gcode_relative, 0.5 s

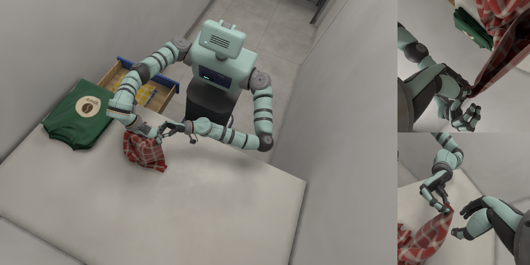R 642 -86 1067, 0 0 -100, -4 100 0, 35, tips 13 15 104, 18 63 105, 3 63 105. L 603 -76 1041, 93 -35 10, 36 93 0, 0, tips 13 -34 104, 18 -40 105, 3 -38 105. Base. Camera 937 171 1898, -44 -11 -89, -42 90 10

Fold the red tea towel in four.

T1 G91 G1 X-0.3 Y-0.4 Z2.7 A0.0 B0.0 C0.0 S33.6
